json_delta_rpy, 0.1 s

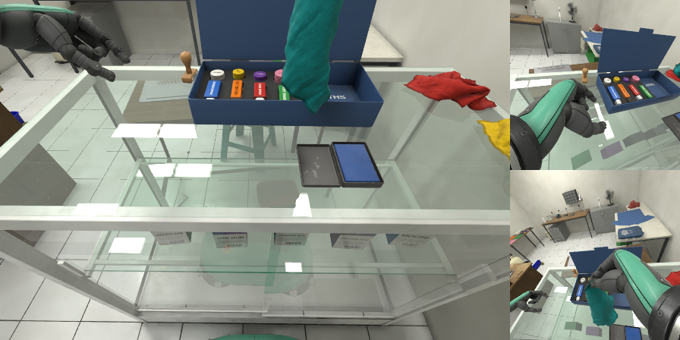R 506 -104 405, 14 76 -64, 98 -18 0, 0, tips 9 43 125, 17 48 124, 6 45 63, -10 43 56, -22 42 51. L 514 241 160, -1 -71 -71, -100 1 0, 30, tips 15 -16 125, 15 -78 126, 6 -44 74, -10 -40 66, -22 -39 59. Base. Head 0 44. Camera 116 0 337, 66 0 -75, 0 -100 0

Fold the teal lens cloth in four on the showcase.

{}
